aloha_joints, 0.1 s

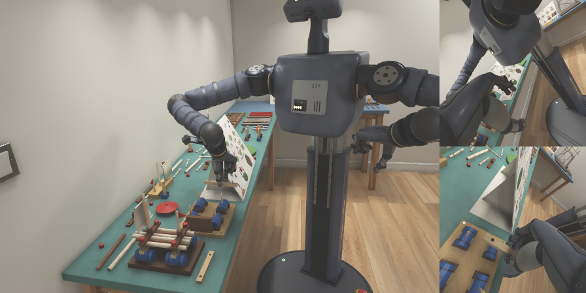R joints 71 49 -89 115 97 -104 -128, 350 -222 147, 9 3 -100, -95 -30 -10, 11, tips 15 33 124, 24 59 125, 7 59 125, -10 43 56, -22 42 51. L joints 33 79 -36 124 141 -87 -84, 265 232 292, -22 -32 -92, 52 76 -39, 61, tips 16 -9 124, 24 -85 125, 6 -85 125, -10 -40 66, -21 -39 59. Torso joints 727. Base. Camera 1087 398 620, -72 -60 -33, -62 78 -7
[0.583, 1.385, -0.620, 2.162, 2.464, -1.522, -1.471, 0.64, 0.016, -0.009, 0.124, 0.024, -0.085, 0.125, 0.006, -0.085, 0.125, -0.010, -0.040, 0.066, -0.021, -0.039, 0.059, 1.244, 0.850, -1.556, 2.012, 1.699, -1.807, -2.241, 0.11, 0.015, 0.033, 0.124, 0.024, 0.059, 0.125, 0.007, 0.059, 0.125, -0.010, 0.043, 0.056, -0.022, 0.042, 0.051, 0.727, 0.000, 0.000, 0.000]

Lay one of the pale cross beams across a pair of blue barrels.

[0.581, 1.383, -0.621, 2.162, 2.461, -1.522, -1.473, 0.64, 0.016, -0.008, 0.124, 0.024, -0.085, 0.125, 0.006, -0.085, 0.125, -0.010, -0.040, 0.066, -0.021, -0.040, 0.058, 1.268, 0.885, -1.652, 1.923, 1.667, -1.828, -2.442, 0.00, 0.017, 0.054, 0.116, 0.022, 0.048, 0.121, 0.006, 0.050, 0.121, -0.010, 0.043, 0.056, -0.021, 0.041, 0.051, 0.728, 0.000, 0.000, 0.000]
